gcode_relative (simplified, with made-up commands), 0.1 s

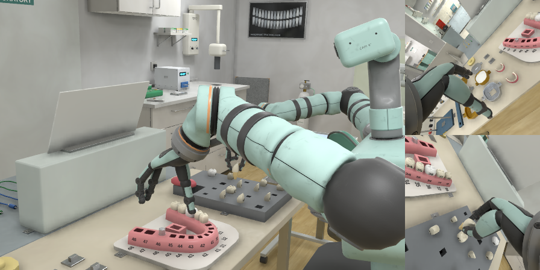R 522 -253 138, 0 0 -100, 92 39 0, 7, tips 13 25 104, 13 53 105, 6 37 54. L 348 370 267, 0 0 -100, -100 0 0, 81, tips 13 10 103, 18 -89 104, 3 -90 105. Base. Camera -63 947 556, 50 -84 -23, -86 -52 2

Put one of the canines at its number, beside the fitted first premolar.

T1 G91 G1 X-4.6 Y23.1 Z-0.3 A0.0 B0.1 C3.4 S0.0
